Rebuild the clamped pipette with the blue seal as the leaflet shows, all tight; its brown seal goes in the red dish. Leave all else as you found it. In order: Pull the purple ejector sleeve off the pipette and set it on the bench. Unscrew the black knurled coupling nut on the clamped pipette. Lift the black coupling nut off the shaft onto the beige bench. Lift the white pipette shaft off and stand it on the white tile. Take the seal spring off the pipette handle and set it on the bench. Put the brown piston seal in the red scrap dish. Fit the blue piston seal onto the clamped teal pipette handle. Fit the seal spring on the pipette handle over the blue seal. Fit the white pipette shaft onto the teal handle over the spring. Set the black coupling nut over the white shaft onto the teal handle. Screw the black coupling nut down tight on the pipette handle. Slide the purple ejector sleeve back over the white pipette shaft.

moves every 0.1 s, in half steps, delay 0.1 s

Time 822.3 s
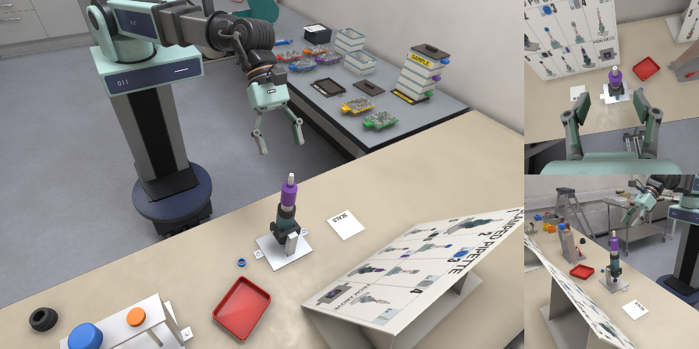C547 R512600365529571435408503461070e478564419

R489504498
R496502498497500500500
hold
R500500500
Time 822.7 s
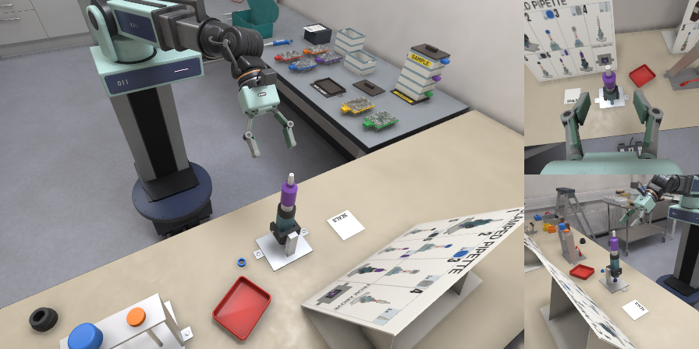C547 R509601365531565431409500459070e473567421

hold
hold
hold
R506510491500500500488
R511524480
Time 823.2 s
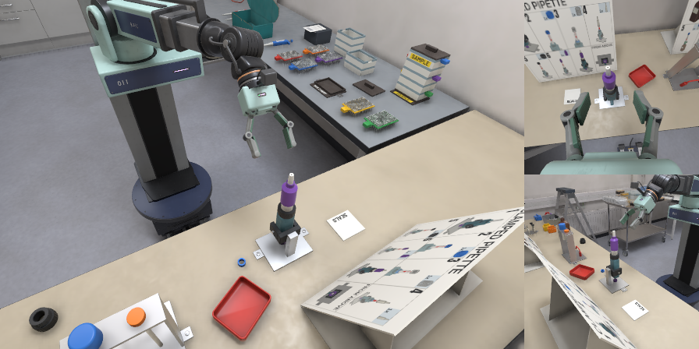C547 R509601365531565431409500459070e474567421

R522544462
R532560448500498500500
R536568443
R537566445
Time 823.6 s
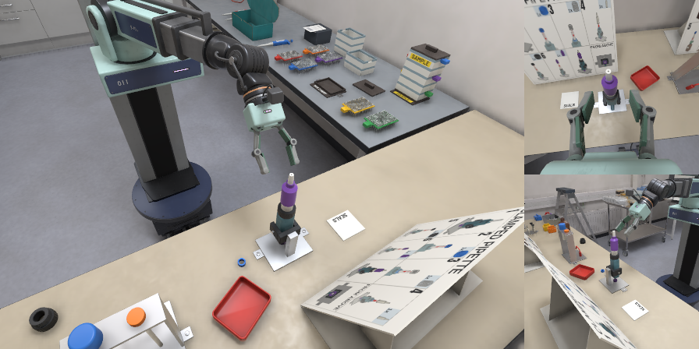C547 R513609358531565431409500458058e477573416

R528554453
R521542461
R516532467
R513524474
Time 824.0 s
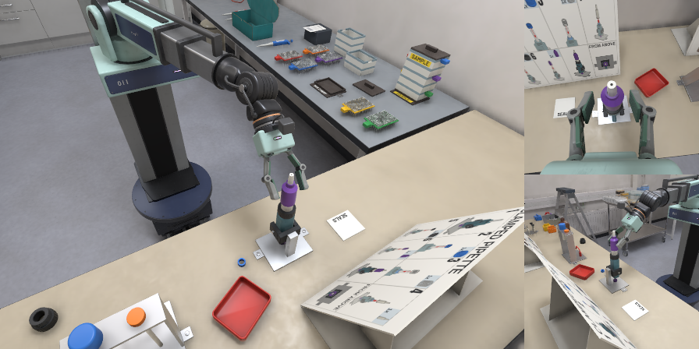C547 R518619350532565431409500458058e482581408

R508516484
hold
hold
R500500500500500500460
